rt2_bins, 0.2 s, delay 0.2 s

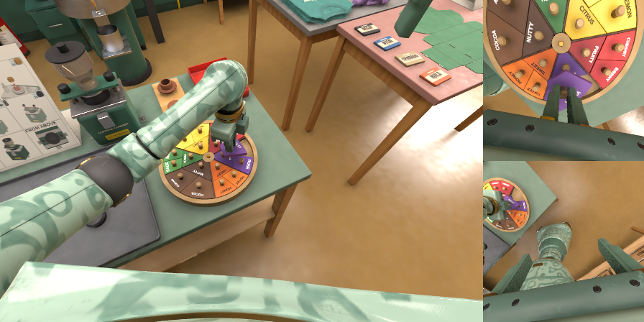R 362 -197 1285, 0 0 -100, 0 -100 0, 110. L 482 62 896, -1 0 -100, 96 -28 -1, 13. Base. Camera 122 5 1397, 53 4 -85, 8 -100 0

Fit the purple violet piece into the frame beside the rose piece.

0 128 128 128 128 128 128 0 134 124 116 128 129 115 254 128 128 128
